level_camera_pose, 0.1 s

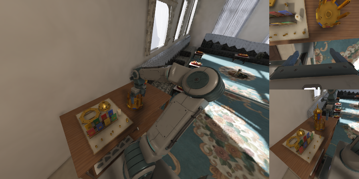R 36 492 517, 1 100 0, 74 -1 68, 110. Base. Camera 796, 1 61 79, 100 -1 0
R509623379501600500574499568110 B500500500

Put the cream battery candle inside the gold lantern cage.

R507624380501600500574499568070
